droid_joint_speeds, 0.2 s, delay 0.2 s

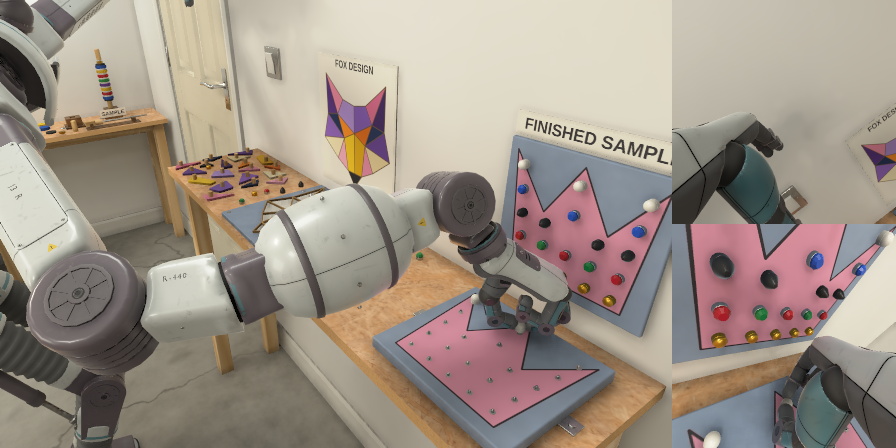R joints 53 62 -8 79 42 -69 41, 741 -762 867, 6 7 -100, 72 -70 -1, 1, tips 24 43 133, 27 72 136, 9 56 78. L joints 149 46 -72 133 73 -102 80, 561 94 1345, 36 3 -93, -93 1 -36, 119, tips 22 14 152, 30 -130 154, 6 -130 154. Torso joints 409. Base. Camera 249 -1147 1346, 39 80 -46, 89 -45 -3

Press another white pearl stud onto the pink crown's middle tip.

[-0.01, -0.01, 0.00, -0.01, -0.01, 0.02, 0.00, 1.00, 0.000, 0.000, 0.000, 0.000, 0.000, 0.000, 0.000, 0.000, 0.000, 0.00, 0.00, 0.00, 0.00, 0.00, 0.00, 0.00, 0.00, 0.000, 0.000, 0.000, 0.000, 0.000, 0.000, 0.000, 0.000, 0.000, 0.000, 0.000, 0.000, 0.00]
